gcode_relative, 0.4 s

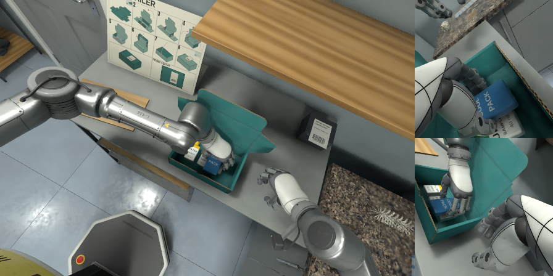R 535 -398 165, 7 5 -100, 82 57 9, 34, tips 14 25 134, 25 76 135, 7 76 135, -12 76 131. L 585 -226 42, 0 0 -100, -3 100 0, 49, tips 13 -18 134, 25 -83 135, 7 -83 135, -11 -83 131. Base. Camera 346 -222 738, 40 8 -91, 45 -89 12

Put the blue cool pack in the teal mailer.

T1 G91 G1 X0.0 Y0.0 Z0.0 A0.0 B0.0 C0.0 S34.4
T2 G91 G1 X0.0 Y-0.2 Z8.4 A0.0 B0.0 C0.0 S50.1
T2 M100 (thumb) 0.0 30.2 7.0
T2 M100 (index) 1.0 -15.9 2.9
T2 M100 (middle) 0.1 -10.7 2.3
T2 M100 (ring) 0.0 -5.0 0.7
